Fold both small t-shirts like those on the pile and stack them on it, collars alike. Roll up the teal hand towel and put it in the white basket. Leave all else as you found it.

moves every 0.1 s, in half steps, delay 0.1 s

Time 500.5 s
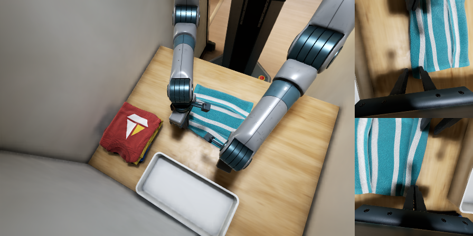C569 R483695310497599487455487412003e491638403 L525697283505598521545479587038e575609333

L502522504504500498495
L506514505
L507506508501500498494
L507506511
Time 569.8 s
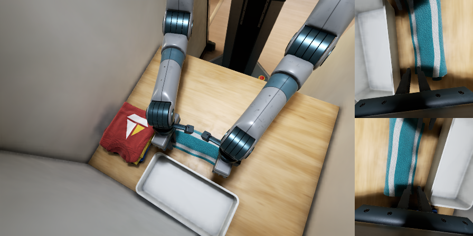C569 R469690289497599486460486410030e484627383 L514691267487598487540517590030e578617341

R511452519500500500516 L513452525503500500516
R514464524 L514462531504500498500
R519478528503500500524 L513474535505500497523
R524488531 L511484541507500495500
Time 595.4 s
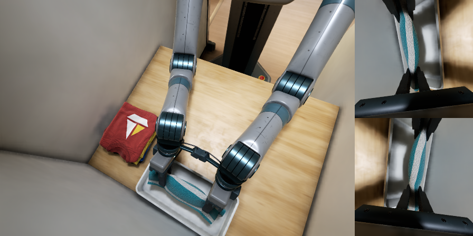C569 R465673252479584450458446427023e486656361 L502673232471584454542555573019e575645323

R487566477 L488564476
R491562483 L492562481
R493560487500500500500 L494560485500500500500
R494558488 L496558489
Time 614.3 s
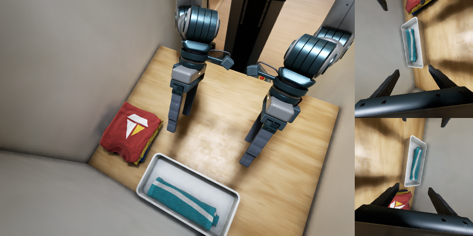C569 R483634295472575439466433434100e493638401 L530634271465574443534567566100e604634356

hold
hold
R500498503
hold
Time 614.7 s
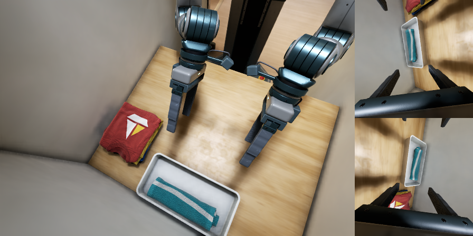C569 R483634295472575439466433434100e493637401 L530634271465574443534567566100e604634355

done
